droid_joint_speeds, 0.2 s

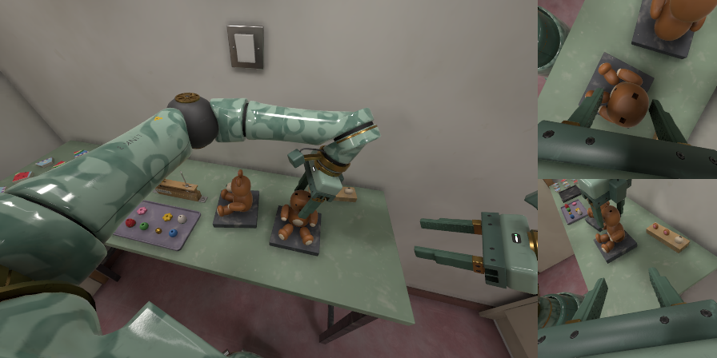R joints 69 67 -64 118 -82 55 -60, 466 -154 158, 15 81 -57, 98 -18 1, 63. L joints 99 15 -92 86 -139 135 138, 484 95 112, -17 30 -94, 89 46 -2, 69. Torso joints 260. Base. Head 26 45. Camera 173 35 497, 64 31 -71, 44 -90 0

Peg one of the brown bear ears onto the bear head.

[0.00, 0.00, 0.00, 0.00, 0.00, 0.00, 0.00, 0.43, 0.09, -0.02, 0.00, -0.02, 0.04, 0.06, -0.04, 0.37, 0.000, 0.000, 0.000, 0.00, 0.00, 0.00]
